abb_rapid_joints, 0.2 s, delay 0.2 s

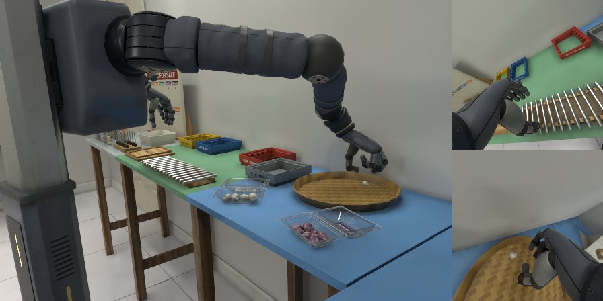R joints 79 52 -104 76 50 -73 108, 599 -459 45, 0 1 -100, 36 -93 -1, 19, tips 17 24 106, 17 71 108, 7 44 74, -10 40 66, -22 39 59. L joints 80 69 -88 142 46 -78 78, 420 220 184, 0 0 -100, -100 0 0, 60, tips 15 -10 124, 21 -84 125, 4 -84 125, -12 -85 122, -27 -87 109. Torso joints 697. Camera -387 -807 352, 73 65 -22, 66 -75 -5
T_ROB_R: MoveAbsJ [78.5,51.9,-104.3,76.3,49.9,-73.2,108.4], vmax, fine, tool0;
T_ROB_R: g_MoveTo 18.8;
T_ROB_R: Set_thumb [17.0,23.6,106.1];
T_ROB_R: Set_index [16.7,70.7,108.2];
T_ROB_R: Set_middle [6.6,44.0,73.8];
T_ROB_R: Set_ring [-9.7,40.3,65.8];
T_ROB_R: Set_little [-21.6,39.4,59.2];
T_ROB_L: MoveAbsJ [79.8,68.7,-88.3,141.7,45.6,-78.4,77.6], vmax, fine, tool0;
T_ROB_L: g_MoveTo 59.7;
T_ROB_L: Set_thumb [15.1,-9.7,124.3];
T_ROB_L: Set_index [21.0,-84.4,125.5];
T_ROB_L: Set_middle [4.1,-84.3,125.4];
T_ROB_L: Set_ring [-12.4,-85.3,121.7];
T_ROB_L: Set_little [-27.5,-86.9,108.8];
Set_torso [696.9];

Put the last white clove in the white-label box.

T_ROB_R: MoveAbsJ [75.4,46.7,-103.5,67.7,50.1,-70.6,108.0], vmax, fine, tool0;
T_ROB_R: g_MoveTo 19.2;
T_ROB_R: Set_thumb [16.9,23.6,106.0];
T_ROB_R: Set_index [16.3,70.7,108.1];
T_ROB_R: Set_middle [6.6,43.7,73.2];
T_ROB_R: Set_ring [-9.8,40.3,65.5];
T_ROB_R: Set_little [-21.4,39.4,59.3];
T_ROB_L: MoveAbsJ [79.8,68.8,-88.3,141.7,45.6,-78.3,77.6], vmax, fine, tool0;
T_ROB_L: Set_thumb [15.2,-9.4,124.3];
T_ROB_L: Set_index [20.9,-84.6,125.5];
T_ROB_L: Set_middle [4.1,-84.2,125.4];
T_ROB_L: Set_ring [-12.5,-85.1,121.7];
